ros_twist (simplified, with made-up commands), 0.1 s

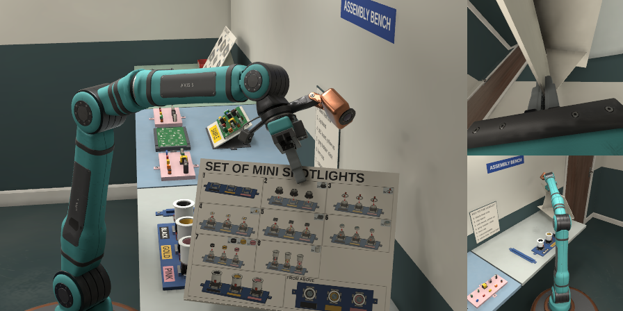R 542 -636 333, 19 -59 -79, 38 78 -49, 3. Base. Camera 118 -1952 858, 20 92 -33, 98 -21 -1

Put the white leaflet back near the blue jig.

twist: {linear: {x: -0.004, y: 0.037, z: 0.068}, angular: {x: 0.01, y: 0.03, z: -0.57}}
gripper: {position: 0.000}
cmd_vel: {linear: {x: 0.000, y: 0.000}, angular: {z: 0.00}}
